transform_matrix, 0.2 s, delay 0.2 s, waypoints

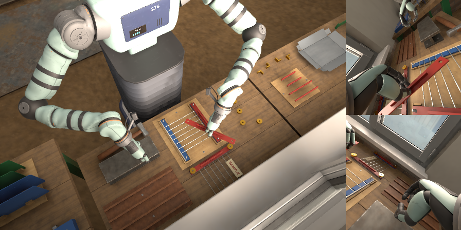R 440 -228 129, 0 25 -97, 100 2 0, 4, tips 15 27 90, 15 52 92, 6 36 62. L 487 52 107, 0 0 -100, -55 83 0, 1, tips 12 -32 104, 19 -45 105, 5 -45 105. Base. Camera 709 -263 1001, -37 22 -90, 52 85 0
right matrix: -0.015 1.000 -0.003 0.440 0.969 0.016 0.246 -0.228 0.246 0.001 -0.969 0.129; gripper: 0.004; thumb: 0.015 0.027 0.090; index: 0.015 0.052 0.092; middle: 0.006 0.036 0.062
left matrix: -0.832 -0.554 0.000 0.487 -0.554 0.832 0.003 0.052 -0.002 0.002 -1.000 0.107; gripper: 0.001; thumb: 0.012 -0.032 0.104; index: 0.019 -0.045 0.105; middle: 0.005 -0.045 0.105
base: 0.000 0.000 0.000

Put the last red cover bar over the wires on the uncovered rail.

right matrix: -0.010 1.000 -0.001 0.440 0.970 0.010 0.243 -0.228 0.243 0.002 -0.970 0.129; gripper: 0.005; middle: 0.006 0.037 0.061
left matrix: -0.963 -0.270 0.002 0.445 -0.270 0.963 -0.003 -0.016 -0.001 -0.003 -1.000 0.107; gripper: 0.000; thumb: 0.016 -0.051 0.096; index: 0.018 -0.034 0.101; middle: 0.005 -0.038 0.101
